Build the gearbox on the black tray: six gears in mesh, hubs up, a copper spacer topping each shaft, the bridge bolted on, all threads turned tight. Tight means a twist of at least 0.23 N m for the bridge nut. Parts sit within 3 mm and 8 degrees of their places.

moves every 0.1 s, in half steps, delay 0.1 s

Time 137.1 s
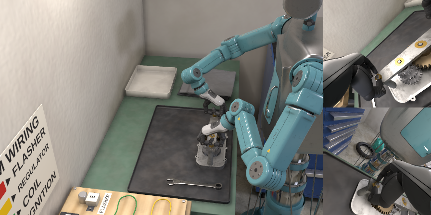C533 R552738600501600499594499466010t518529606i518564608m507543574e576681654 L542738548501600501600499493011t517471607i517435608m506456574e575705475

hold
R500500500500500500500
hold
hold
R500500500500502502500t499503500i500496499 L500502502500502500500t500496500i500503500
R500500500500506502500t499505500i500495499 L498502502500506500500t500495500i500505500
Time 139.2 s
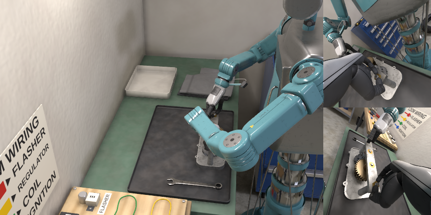C533 R552738601501600500414501449004t518533606i518560608m507543564e619701666 L542738549500600500430500429005t518467606i518439607m506456564e546674473

R500502502500628500500t500503499m500501499 L502500502500626500500
R500502502500622500500m500501499 L502498500500620500500e468488603
R502500500502582500500 L502498500498580500500
R500500500502536500500 L502498500498534500500
R500502500 L502500500498508500500
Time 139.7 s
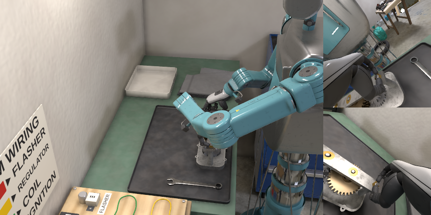C533 R552738601500600499407501538005t518532606i518560608m507545563e623714641 L542738549500600501401500511005t518467606i518440607m506455563e540672492

Ri501495497
hold
R500502500500498500500t500502499i500497498 L500498500t500496498i500503499
R500500500500496500500t500501500i500499500 L500496500500498500500t500499500i500501500
R500500500500492500500t500499500i500501500 L500496502500492500500t500501500i500499500
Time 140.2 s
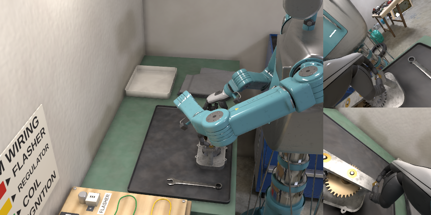C533 R552738601500600499407501538005t518532606i518560608m507545563e623714641 L542738549500600500401500512006t518468607i518440607m506455563e540672492

R500500500502484500500t500498501i500502500 L500498502500484500500t500502501i500498500
R498500500502460500500t500497501i500503500 L500500500500460500500t500503500i500497500
R498502498500420500500t500496501i500503500 L500502500500420500500i500497500m500501502
R498500498498390500500t500498500i500503500m500499502 L498502500500390500500m500501506e528506405
R500500498498378500500t500500499 L498502498500378500500
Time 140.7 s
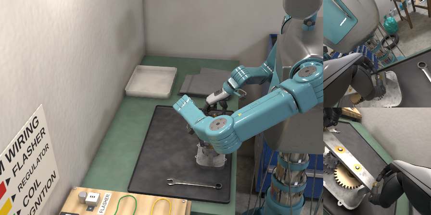C533 R552738601501600501401501487011t517528607i518564608m507545563e622707657 L542738549500600500408500461010t518471607i518436607m506456565e543674480

R500498500498378500500m500499506 L498500498500378500500m500500506
R500498500498384500500m500499507 L498500498500384500500m500500505
R498498500498392500500m500500506 L498500500500390500500i499499500m500500504
R498500500498394498500i500500499m499500505 L500500500502396500500m500500503e553516441
R498500498498396498500 L502500500502398500500e571552456
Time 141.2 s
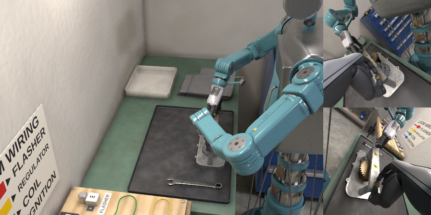C533 R552738601500600501459501409010t518529606i518565608m506543572e609690675 L542738549500600499485499401010t518471607i518435607m506456573e555675459

R500498496498394498500m500500502 L502502498500394500500e578572476
R502498496500394500500m500500501 L500502498500392500500
R500498498500390500500m500500501 L498500500500388502500
R502500500500382500500 L498502498498382502500
R502500500500378500500 L498502498498376502500
